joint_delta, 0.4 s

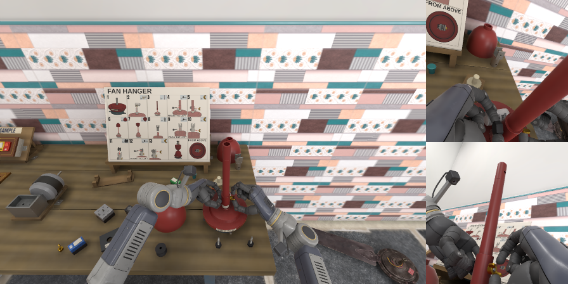R joints 27 11 -23 75 115 -60 -84, 534 -59 853, 39 86 -33, 46 12 88, 7, tips 17 32 107, 18 63 108, 6 44 74, -10 40 66, -21 39 60. L joints 23 28 -44 92 45 -62 49, 527 -28 846, -12 -81 -57, -98 -1 21, 5, tips 15 -32 108, 20 -59 107, 6 -45 63, -10 -43 56, -22 -41 51. Torso joints 501. Base. Head 0 36. Camera 121 0 1378, 81 0 -59, 0 -100 0

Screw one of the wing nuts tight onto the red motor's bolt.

R496501498498500498501497t500504500i500496500m500500500r500499501l500500500 L500494499504493501504495t502484492i501516491m500500500r500500500l500500500 B500500500
